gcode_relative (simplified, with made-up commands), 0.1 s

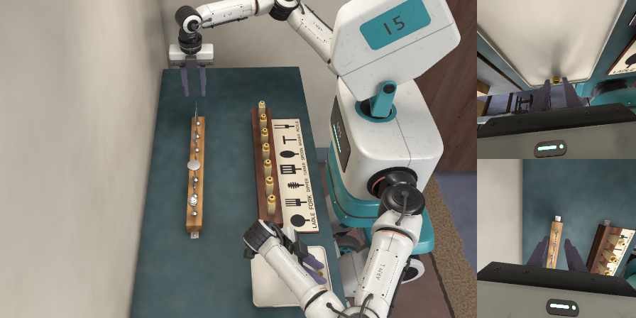R 542 -302 179, 0 0 -100, -100 0 0, 42. L 204 268 24, -64 0 -77, 0 -100 0, 32. Base. Camera 438 804 1106, -2 -66 -75, -100 3 0

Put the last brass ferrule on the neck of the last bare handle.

T2 G91 G1 X-0.1 Y0.0 Z0.1 A0.0 B-0.4 C0.0 S13.1
